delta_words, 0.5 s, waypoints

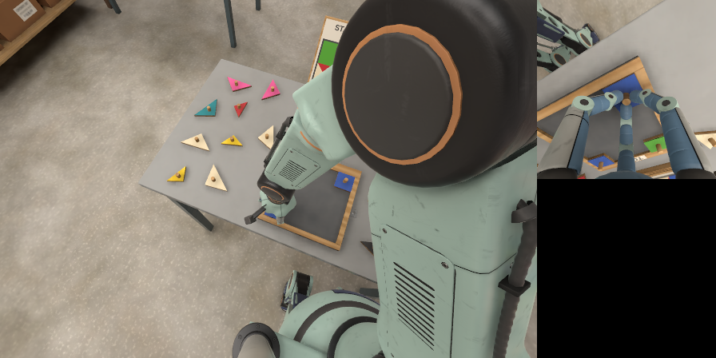R 23 681 200, 0 100 5, -17 -5 98, 11, tips 0 -14 146, 12 7 147, -11 5 147. Base. Head 21 67. Camera 714, 0 92 39, 100 0 0

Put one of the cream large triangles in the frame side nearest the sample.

R left 1 up 41 away 12 open 20t500491500i508505500m491506500
